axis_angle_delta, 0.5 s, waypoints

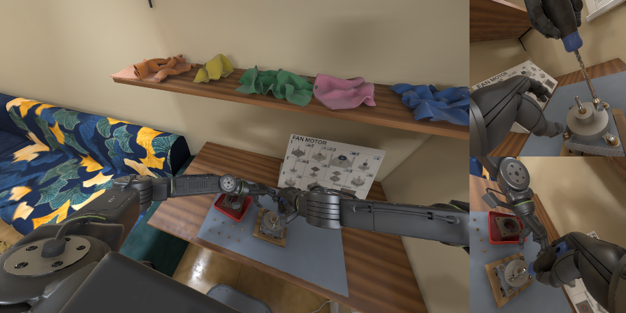R 415 -46 262, 0 -4 -100, 87 50 -2, 20, tips 12 22 105, 20 56 106, 5 53 106, -9 36 47, -19 35 43. L 478 6 152, -1 -51 -86, -52 73 -43, 49, tips 13 -8 104, 20 -70 106, 5 -70 105, -8 -34 55, -18 -33 50. Base. Camera 131 27 753, 66 23 -71, 33 -94 0

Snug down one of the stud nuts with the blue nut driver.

right position: 0.2 1.1 -0.8; rotation: 0.70 -0.70 -0.11 0.2; gripper: 0.5; thumb: 0.3 1.6 -0.4; index: -0.2 -1.2 -0.4; middle: 0.0 -0.4 -0.1; ring: 0.0 -0.1 0.0; little: 0.0 0.0 0.0
left position: 0.0 0.0 0.0; gripper: 5.0; thumb: 0.0 0.0 0.0; index: 0.0 0.0 0.0; middle: 0.0 0.0 0.0; ring: 0.0 0.0 0.0; little: 0.0 0.0 0.0
base: 0.0 0.0 0.0
